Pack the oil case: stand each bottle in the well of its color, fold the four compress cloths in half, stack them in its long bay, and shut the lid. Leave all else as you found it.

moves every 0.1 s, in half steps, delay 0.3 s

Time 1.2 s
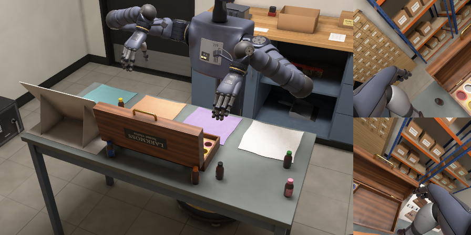C534 R456680625500600500443500418096t515488623i521606624m504606625r487607622l472604602e422659705 L541689545500600500557500582096t515512623i521394624m504394625r487393622l472396602e621684578

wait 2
Ri501500500r500489501l500498501
Ri502500500m501500500r500458494l502476507
Rm502500500r502436467l506446496
Rm502500500r503448447l507438468
Ri501500500r502476456l504462454
Rl502488462
Rl500500484
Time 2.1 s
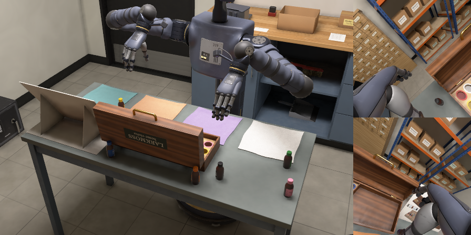C534 R456680625500600500443500418096t515488623i523605624m505606625r488564614l474578609e422659705 L541689545500600500557500582096t515512623i521394624m504394625r487393622l472396602e621684578

Rt500501500i500499500m500499500r500501495l501500494 Lt500499500i500501500m500501500r500501500
R498500500t500509501i500488501m500491500 L496500502t500491501i500509501m500509500r500509500l500507504
R496500502t500511501i500485501m500488500 L490500503t500489501i500513501m500512500r500512500l500509505
R492500503t500515501i500487500m500488500 L480500505500498502500t500485501i500514501m500512500r500512500l500509504
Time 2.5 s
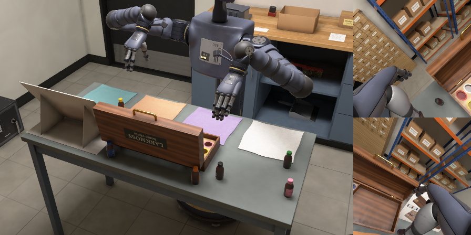C534 R456680625500600500443500418096t515488623i524605624m506606625r490540570l479539562e422659705 L541689545500600500557500582096t515512623i521394624m504394625r487393622l472396602e621684578

R488500503t500512500i500489500m500488500 L470500506t500487500i500512500m500512500r500512500l501510504
R482500505t500513500i500488500m500488500 L457500509502498502500t500487500i500511500m500512500r500512500l501508503
R477500506t500513500i500487500m500488500 L447500510502496502500t500487500i500511500m500512500r500512500l500513502
R472500506t500512500i500490500m500488500 L435500513502496504500t500488500i500511500m500512500r500512500l500513500
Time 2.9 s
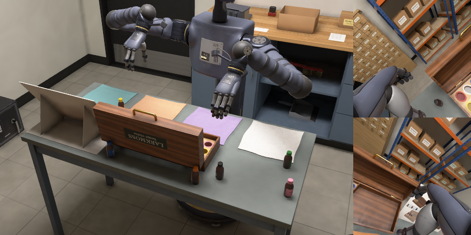C534 R455680625500600500443500418079t515499624i524591625m506595625r490540566l479539559e422659706 L539689546499600500557500582079t515501624i521407626m504405625r488405622l472404607e620685578

R467500508t500504500i500495500m500495500 L425500517502494504500t500496500i500502500m500501500r500506500l500506499
R463500509t500502500i500498500m500495500 L418500518504494504500t501484498i500508499m500504499r500506500l500504499
R457500511t500502500m500497500 L417500518504494506500t500501500i500502500m500501500r500503500
R455500511t500506499i500497499m500496499r500500499 L417500516502494506500t501489498i500509499m500506499
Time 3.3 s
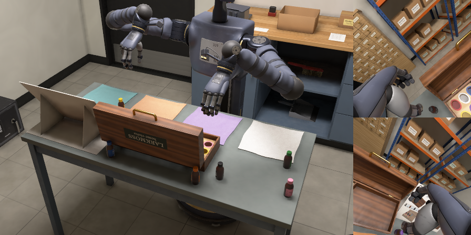C534 R450680626500600500443500418049t515515624i524576625m506580625r490540566l479539559e421660709 L528689548497600502555500584049t515485624i521421626m504420625r488419622l473419610e610685575

R453500511t500503500i500499500m500498500r500499500 L417500516502494506500t499505500i500499500m500503500
R455500511t500506499i500497500m500496499r500500499 L417500518502494506500t499503500e430490503
R457500509t500499500i500501500m500500501r501500500 L417502518502494504500e433486505
R461502509i500501500m500501500r500501500 L419500516502496506500e429492509
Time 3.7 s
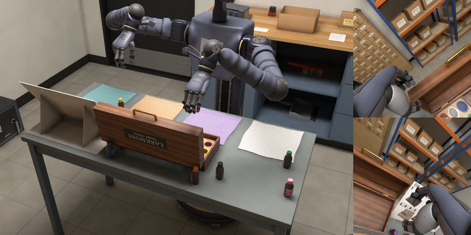C534 R441680628500600500443500418041t515518624i524574625m506575625r490540566l479539559e420663714 L510689552494600504551500586038t516478624i521427625m504423625r488425622l473423609e594684573

R465502510 L421500516502496506500e429496513
R467498508 L425500515502494506500e439490514
R473500508 L433502515502494504500
R477500506 L441500514502496504500
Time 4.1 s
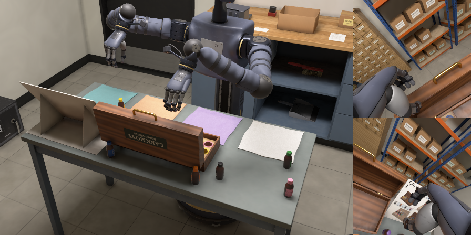C534 R432681630500600500443500418038t515521624i524573625m506574625r490540566l479539559e419665719 L492689555490599505547500588040t515480624i521426625m504425625r488425622l473423609e578682574

R480498505r500499500 L449498510502498504500
R484502503 L459500507502498504500
R488500503 L468498506
R490500501 L477500506500498502500
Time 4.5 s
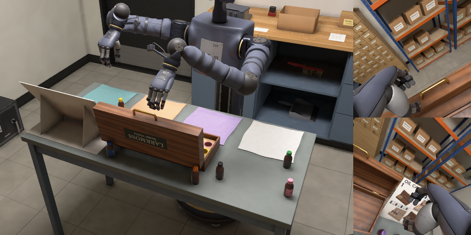C534 R426680632500600500443500418040t515520624i524574625m506574625r490541566l479539559e419666722 L476689559487599507544500590040t515481624i521426625m504425625r488425622l473423609e565680578

R494498502 L486500505
L492500501
R500498500
R500500500
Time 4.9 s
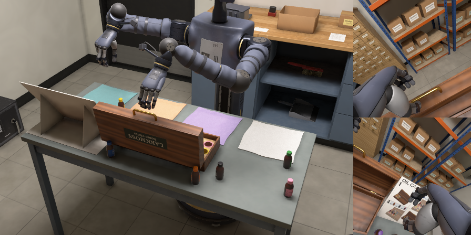C534 R422681632500600500443500418040t515520624i524574625m506575625r490540566l479539559e419667723 L469689560485599507543500590040t515481624i521426625m504425625r488425622l473423609e559679580

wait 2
L500502500
L500506500
L498512502
L498518502
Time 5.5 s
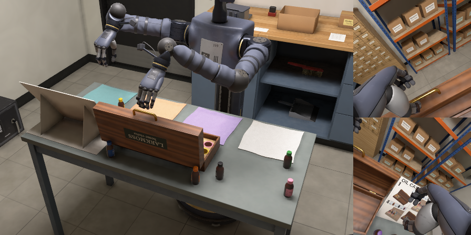C534 R422681632500600500443500418040t515520624i524574625m506575625r490540566l479539559e419667724 L468689560484599507543500590040t515481624i521426625m504425625r488425622l473423609e558679581

L496524504
L494530504
L494532504
L496530502
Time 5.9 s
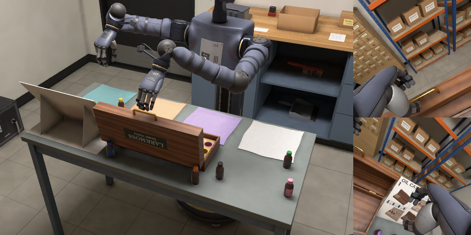C534 R422681632500600500443500418040t515520624i524574625m506575625r490540566l479539559e419667724 L467691561485599507543500590040t515481624i521426625m504425625r488425622l473423609e558680581

L496526502
L496522502r500501500l500502500
L498514502t500496500i500504500m500504500r500505500l500506500
L498508502r500505500
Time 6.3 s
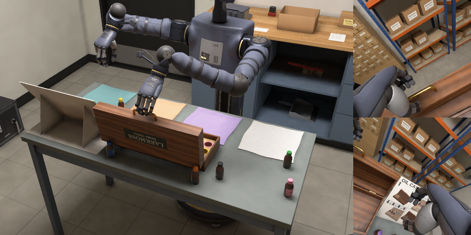C534 R422681632500600500443500418040t515520624i524574625m506575625r490540566l479539559e419667724 L466698561485599507543500590040t515481624i521426625m504425625r488425622l473423609e558684581

L500504500i500504500m500504500r500505500l500506500
Lt500497500i500504500m500504500r500505500l500505500
Lt500497500i500504500m500504500r500505500l500505500
Li500504500m500504500r500505500l500505500
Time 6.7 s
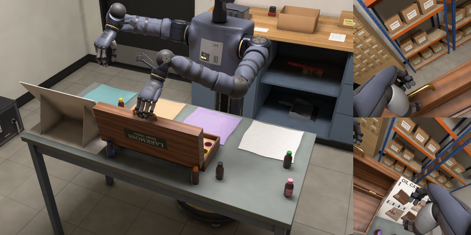C534 R422681632500600500443500418040t515520624i524574625m506575625r490540566l479539559e419667724 L465701561484599507543500590035t515478624i521428625m504428625r488429622l472428609e558686581

Lt500497500i500504500m500504500r500505500l500505500
Lt500497500i500504500m500504500r500505500l500505500
Lt500497500i500504500m500504500r500505500l500505500
Lt500496500i500504500m500504500r500505500l500505500
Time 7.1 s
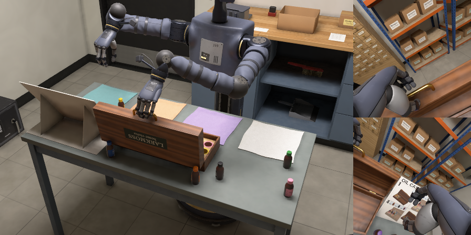C534 R422681632500600500443500418040t515520624i524574625m506575625r490540566l479539559e419667724 L465702561484599507543500590027t515475624i521433625m504433625r488435622l472434609e558687581

Li500504500m500504500r500505500l500505500
Lt500496500i500504500m500504500r500505500l500505500
Lt500496500i500504500m500504500r500505500l500505500
Lt500496500i500505500m500504500r500501500
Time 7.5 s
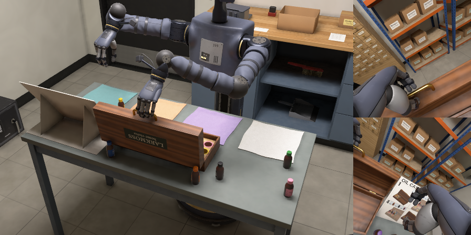C534 R422681632500600500443500418040t515520624i524574625m506575625r490540566l479539559e419667724 L465702561484599507543500590019t515472624i521438625m504437625r488441622l472440609e558686581

L500500502t500496500i500505500m500504500r500500499
Lt500496500i500505500m500504500l501500500
Lt500501500i500500499m500505500
L502500504t500495498i500504498m500501499r500501500l501501500
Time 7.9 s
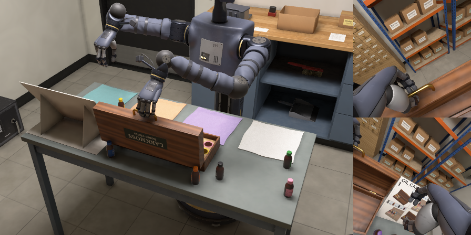C534 R422681632500600500443500418040t515520624i524574625m506575625r490540566l479539559e419667724 L465702561484599507543500590009t515467624i521443625m504442625r487445622l472446609e558686581

L504498506t501486496i499508497m500502498r500502499l500501500
L505496510498498502500t502478492i499512496m500504497r500503499
L507496517496498504500t503478492i499513495m500505497l500502499
L510494523494500504500i499514495m500506497r501503499
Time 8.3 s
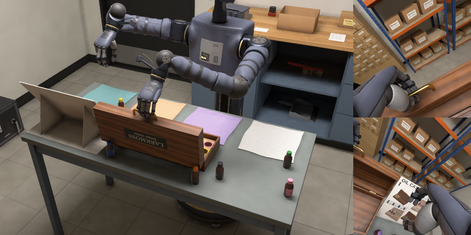C534 R422681632500600500443500418040t515520624i524574625m506575625r490540566l479539559e419667724 L465702561485599507543500590007t515466624i521444625m504445626r487444622l473446609e558687581

L514494527494500504500e515496493
L516494533494500504500e517498493
L517494539492500503500
L519496541490498505500
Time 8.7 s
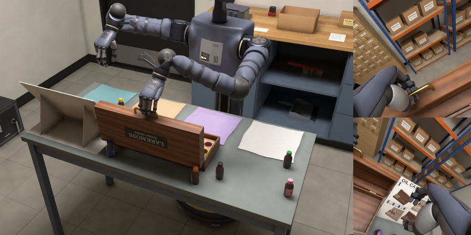C534 R422681632500600500443500418040t515520624i524574625m506575625r490540566l479539559e419667724 L467701564483598504543503590004t515464624i521445625m504445625r487445621l472446609e560688580

L519498543490498505500
L519500543492500503500
L519502541492500503500
L519504541490500505500
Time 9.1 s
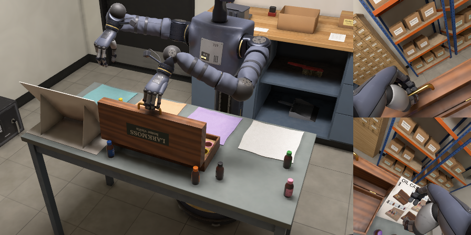C534 R422681632500600500443500418040t515520624i524574625m506575625r490540566l479539559e419666724 L470700572480598498542511590004t515464624i520445626m503445625r488445621l472447609e563688579

L519506543490500505500t503478491m501505498l499501500
L519506543492500505500
L519508541492500503500
L517510541492500503500e498504502
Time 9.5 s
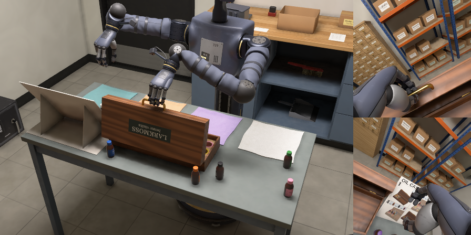C534 R422681632500600500443500418040t515520624i524574625m506575625r490540566l479539559e419666724 L474700580476597490542519589004t515464624i520446626m503445624r488445621l472447609e565691579

L517512541492498505500e500502500
L517514539492500505500e500510502
L517516539490500505500e496512504
L515516537492500505500
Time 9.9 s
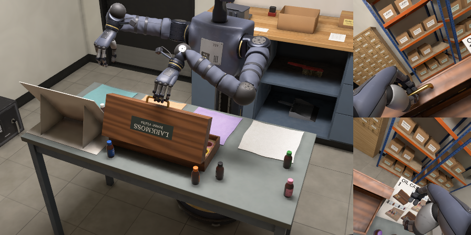C534 R422681632500600500443500418040t515520624i524574625m506575625r490540566l479539559e419666724 L478703589473595483541527587004t514464624i520446626m504446625r488445621l471447609e566693579

L514514533494500504500
L510512527494500504500
L508510523
L507508517496500502500
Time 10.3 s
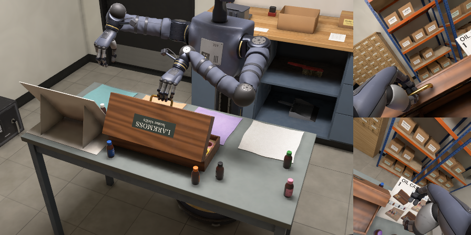C534 R422681632500600500443500418040t515520624i524574625m506575625r490540566l479539559e419667724 L482706596469592476540535585004t514465624i520446626m504446625r488445621l471447609e565695579

L503504512t504478491i500512495m500504498l501501500
L501500508
hold
hold
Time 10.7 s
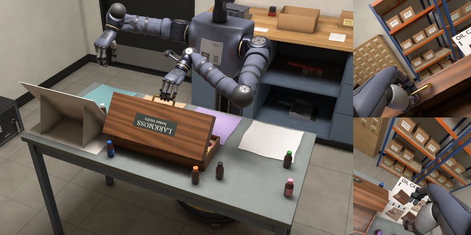C534 R422681632500600500443500418040t515520624i524574625m506575625r490540566l479539559e419667724 L484709601468591472539539583004t514464624i520446626m504446624r488445621l471447609e564697580

hold
R502500498 L500498506
R502500494 L501502508500500502500
R505502488500502500500 L503504512498500502500
R507504482 L505506516498500502500
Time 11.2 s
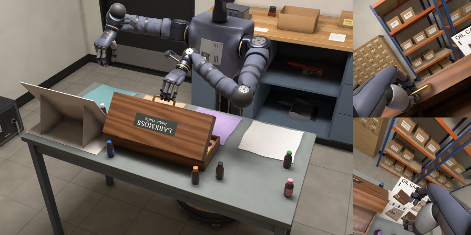C534 R422681632500600500443500418040t515520624i524574625m506575625r490540566l479539559e419667724 L484709601468590472539540583004t515465624i521446626m504446624r488445621l471447609e564697580

R510504477500504500500 L507510521498500502500
R512504471 L508516525498500502500e492502503
R515506463500504500500 L510520529496500504500e490472497
R515508457500506500500 L512522531496500504500m500503499r499501500l501502499e484448497
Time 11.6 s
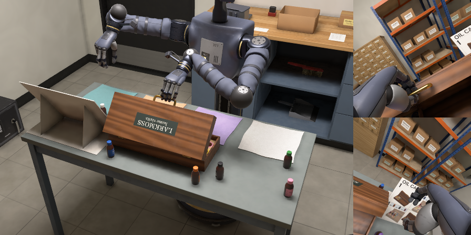C534 R423681629500600500442500418040t515520624i524574625m506575625r490540566l479539559e419666721 L485711603467590470539541582003t515465624i521446625m504446624r488446621l471447609e563698581

R516508451500506500500 L512526531496500504500e478432498
R518510445498506500500 L512528531496500504500e472430504
R522510439498508500500 L512528531496500504500e465434512
R525512434500508502500e509494463 L510530531496500502500e459436517
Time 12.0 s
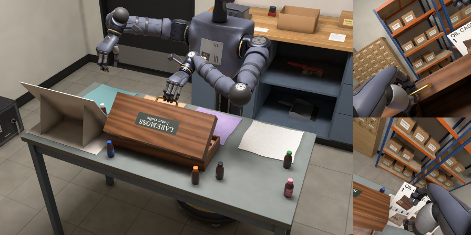C534 R426683621500600501439501421040t515519624i524574625m506575625r490540566l479539559e419665713 L487715608466588467538545581003t515464624i521446625m504446624r488446621l472447609e562693580

R525516430500508502500e521492431 L510530529496500502500e452440525
R521518429500508500500 L510530527496500504500e454448529
R517528431500508500500 L508532525496500504500t505478491r501501500e452452533
R515536435498508500500 L508532525496500504500e449462538
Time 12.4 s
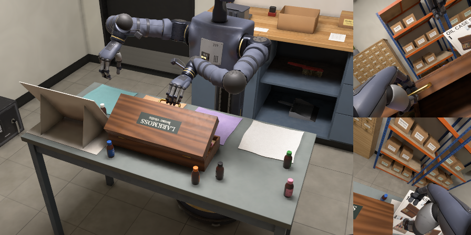C534 R430685608500600500435500424040t515519624i524574625m506575625r490540566l479539559e422663700 L490722614464586463537549579003t514464624i521446625m504446625r487446621l472447609e555679582

R508544440 L509528521496500504500e455472537
R502550446498504502500 L507526519r500503499l500501500e461480535
R495558454 L505520516498500502500e468486530
R493564459 L503514512e476494524
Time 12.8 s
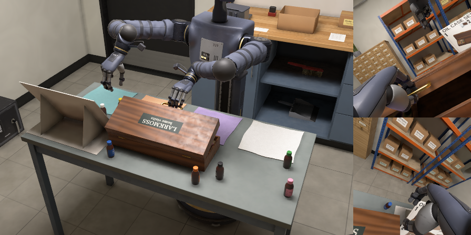C534 R434691592500600501431501428040t515519624i524574625m506575625r490540566l479539559e427664685 L492730618462583460536553577003t514464624i521446625m504446624r488446622l472447609e544669589

R488568469500500500500 L503508510e485498517
R486570475 L501504508500498502500t505479491l498502500e487498513
R483572481 L501500508
R483572487
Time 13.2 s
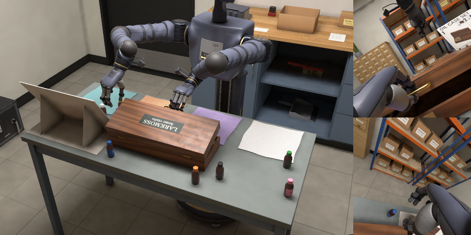C534 R433704581500600500429500429040t515519624i524574625m506575625r490540566l479539559e431669677 L493735620461582458536556575002t515463624i521446625m504447624r487447621l473446609e537666596

R482570493 Ll498504499
R482568499
R484562503
R484554505
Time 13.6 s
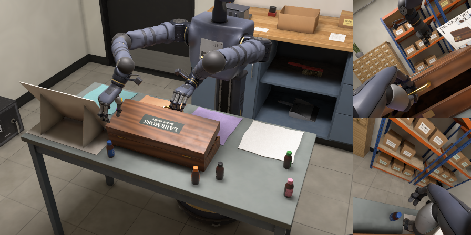C534 R430720576500600501430501429040t515519624i524574625m506575625r490540566l479539559e432676674 L493736620462582457535556575002t515463624i521446625m504447624r487447621l473446610e536666597

R488546505 L502496506502500502500
R490538505
R492530503
R494524504
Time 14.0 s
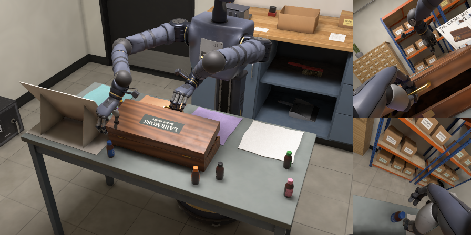C534 R426734576500600501430500429040t515519624i524574625m506575625r490540566l479539559e432683674 L493736620462582457536556575002t515463624i521446625m504447624r487447621l472446610e536666597

R498516504 Lt506479491l497503499
R498508504
hold
hold
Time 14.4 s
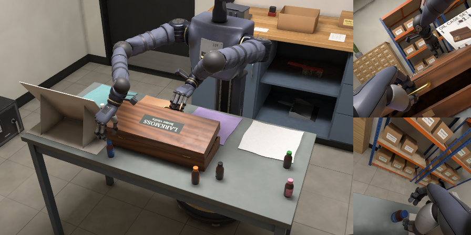C534 R424741576500600501429500429040t515519624i524574625m506575625r490540566l479539559e432687675 L493736620462582457536556575002t515463624i521446625m504447624r487447621l472446610e536666597

R502498502
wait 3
R504496504
R504494504 Lm500501499r501503499l496503500
hold
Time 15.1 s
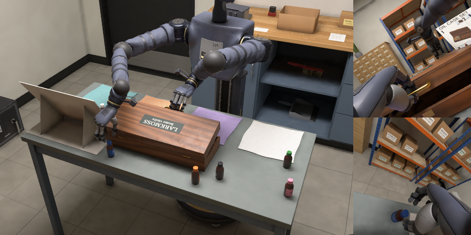C534 R423743576500600500429500429040t515519624i524574625m506575625r490540566l479539559e432687675 L493736620462582457536556575002t515463624i521446625m504447624r487447621l472446609e536666597

hold
hold
R500502502
R500506504
R500512504 Lt506479492m501502500l495502499
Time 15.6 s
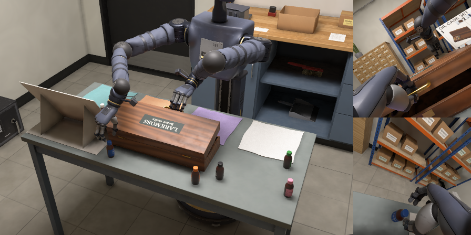C534 R424742577500600500429500429040t515519624i524574625m506575625r490540566l479539559e432687675 L493736620462582457536556575002t515464624i521446625m504446624r488448621l472447610e536666597

R498518504
R500522504
R500522504
R500518504
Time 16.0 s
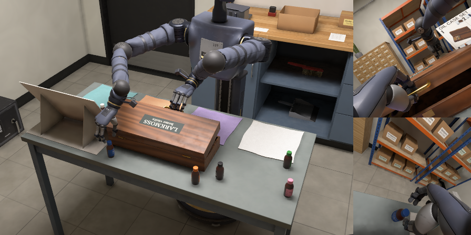C534 R423745577500600500429500429040t515519624i524574625m506575625r490540566l479539559e432688675 L493736620462582457536556575002t515464624i521446625m504447625r488448621l472446610e536666597

R502514502
R502508502
R502504502
hold
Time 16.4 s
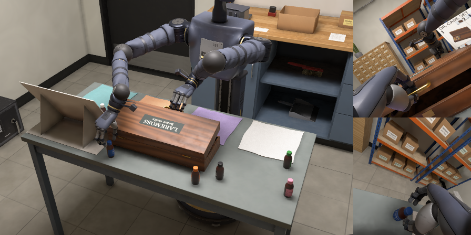C534 R423749577500600500429500429040t515519624i524574625m506575625r490540566l479539559e432690675 L493736620461582457536556575002t515464624i521446625m505447625r488448621l472446610e536666597

hold
R500498502t500503500i500497500m500496500
Rt500504500i500496500
Ri500496500m500496500
Rt500503500i500496500m500496500
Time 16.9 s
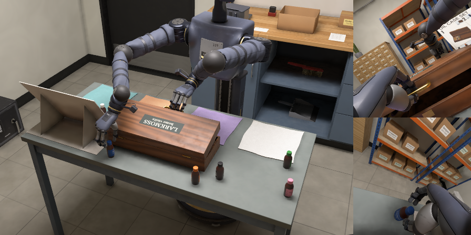C534 R423751577500600500429500429040t515520624i524574625m506574625r490540566l479539559e432691675 L493736620461582457536556575002t515464624i521446625m505447625r488448621l472446610e536666597

Rt500503500i500496500m500496500
Ri500496500m500496500
Rt500503500i500496500m500496500 Lt507479491i499511495m500501499l494503499
Rt500503500i500496500m500496500
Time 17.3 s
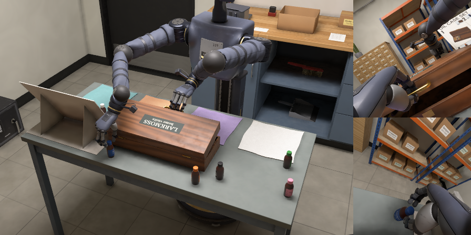C534 R423751577500600500429500429030t515524624i524569625m506569625r490540566l479539559e432691675 L493736620461582457536556575002t515464624i521446625m505447625r488448621l472446610e536666597

Rt500503500i500496500m500496500
Rt500503500i500496500m500496500
Rt500503500i500496500m500496500
Rt500504500i500496500m500495500
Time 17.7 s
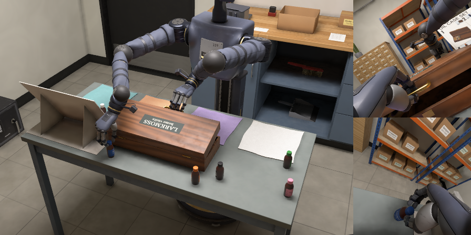C534 R423751577500600500429500429022t515527624i524564625m506564625r490540566l479539559e432691675 L493736620461582457536556575002t515464624i521446625m505447625r488448621l472446609e536666597

Ri500495500m500495500
Rt499500500i500499500m501500500
Rt500507498i499498499m500498498r500500499
Rt501514496i499496498m500495497r500500497l500501498
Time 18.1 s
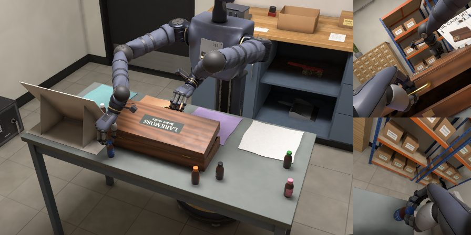C534 R423751577500600500429500429015t515529624i524560625m506560626r490540566l479539559e432691675 L493736620462582457536556575002t515463624i521446625m505447625r488448621l472446609e536666597

Rt502518494i499493497m499492496l501500497
Rt502516495i499492497r500500497l501500497
Rm500491496r500500497l501500498
Rr500500497l500500498
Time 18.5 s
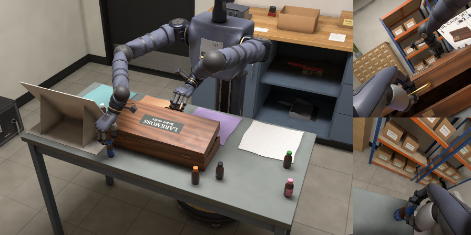C534 R423751577500600500429500429013t515531624i524559625m506560625r490540564l479539558e432691675 L493736620462582457536556575002t515463624i521446625m505447625r488448621l472446609e536666597

Ri498492497m500492497r500500497l500500498
Rr500500497l500500498
Li500510496
Rr500501498l500501498
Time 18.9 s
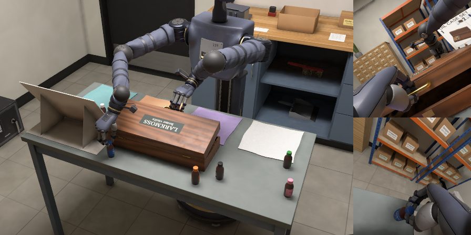C534 R423751577500600500429500429012t516532624i524559625m507559625r490540561l479539555e432691675 L493736620462582457536556575002t515463624i521446625m505447625r488448621l472446609e536666597

hold
hold
R502492502r500501499l500501499
R502488502
R502480502
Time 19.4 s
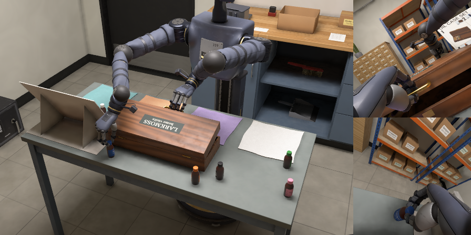C534 R423751577500600500429500429012t516531624i524559625m506559625r490540558l479540552e432691675 L493736620462582457536556575002t515463624i522446625m505447625r488448621l472446609e536666597

R504474502r499501499l500501499 Lm499500500
R504464502
R506456502
R510448501r500502499
